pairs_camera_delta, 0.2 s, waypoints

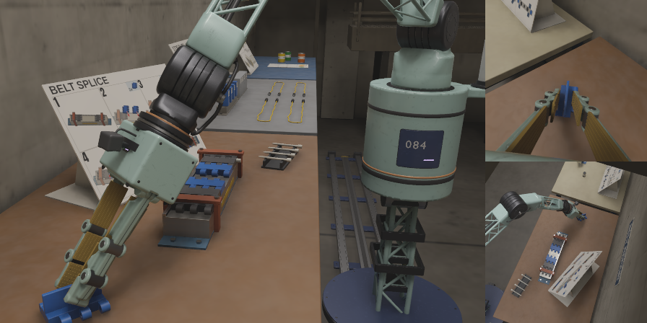R -239 174 675, -49 87 -9, -60 -26 75, 32. Base. Camera 433, 0 -95 -32

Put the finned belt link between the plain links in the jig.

position x=+0 y=+0 z=+0 grip=-32
